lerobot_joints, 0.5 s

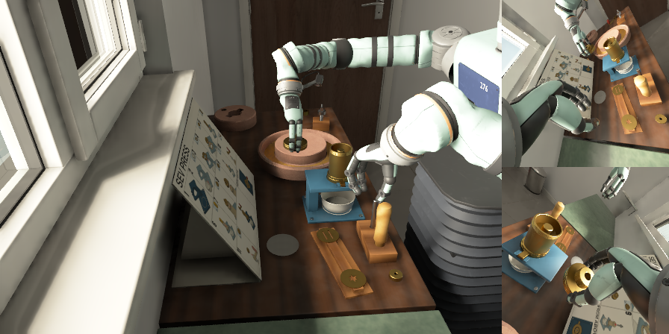R joints 89 40 -56 81 123 -82 -6, 557 0 183, 1 0 -100, 8 100 0, 53, tips 13 7 105, 18 72 105, 3 72 105. L joints 41 90 -7 107 139 -89 3, 467 331 252, 0 0 -100, -58 82 0, 25, tips 13 -20 104, 18 -58 105, 3 -58 105. Torso joints 184. Base. Camera 668 903 661, 0 -86 -52, -100 3 -5
{"right_j1.pos": 88.9, "right_j2.pos": 39.6, "right_j3.pos": -56.2, "right_j4.pos": 81.0, "right_j5.pos": 122.9, "right_j6.pos": -81.8, "right_j7.pos": -5.7, "right_grip.pos": 65, "right_thumb_x.pos": 12.6, "right_thumb_y.pos": 6.7, "right_thumb_z.pos": 104.5, "right_index_x.pos": 17.6, "right_index_y.pos": 72.4, "right_index_z.pos": 105.3, "right_middle_x.pos": 3.1, "right_middle_y.pos": 71.8, "right_middle_z.pos": 105.3, "left_j1.pos": 40.8, "left_j2.pos": 90.2, "left_j3.pos": -6.9, "left_j4.pos": 107.2, "left_j5.pos": 139.1, "left_j6.pos": -89.2, "left_j7.pos": 2.6, "left_grip.pos": 31, "left_thumb_x.pos": 12.6, "left_thumb_y.pos": -20.5, "left_thumb_z.pos": 104.3, "left_index_x.pos": 17.7, "left_index_y.pos": -57.8, "left_index_z.pos": 105.2, "left_middle_x.pos": 3.0, "left_middle_y.pos": -58.3, "left_middle_z.pos": 105.1, "t1.pos": 183.7, "forward.pos": 0.0, "left.pos": 0.0, "turn_left.pos": 0.0}

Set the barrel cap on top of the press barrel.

{"right_j1.pos": 91.3, "right_j2.pos": 35.9, "right_j3.pos": -54.0, "right_j4.pos": 79.3, "right_j5.pos": 136.9, "right_j6.pos": -94.2, "right_j7.pos": -17.2, "right_grip.pos": 47, "right_thumb_x.pos": 13.6, "right_thumb_y.pos": 25.7, "right_thumb_z.pos": 102.4, "right_index_x.pos": 17.2, "right_index_y.pos": 60.5, "right_index_z.pos": 104.5, "right_middle_x.pos": 3.5, "right_middle_y.pos": 66.9, "right_middle_z.pos": 104.3, "left_j1.pos": 40.8, "left_j2.pos": 90.2, "left_j3.pos": -6.9, "left_j4.pos": 107.2, "left_j5.pos": 139.0, "left_j6.pos": -89.2, "left_j7.pos": 2.6, "left_grip.pos": 31, "left_thumb_x.pos": 12.9, "left_thumb_y.pos": -21.0, "left_thumb_z.pos": 104.0, "left_index_x.pos": 18.5, "left_index_y.pos": -58.3, "left_index_z.pos": 105.2, "left_middle_x.pos": 3.0, "left_middle_y.pos": -58.1, "left_middle_z.pos": 105.0, "t1.pos": 183.8, "forward.pos": 0.0, "left.pos": 0.0, "turn_left.pos": 0.0}
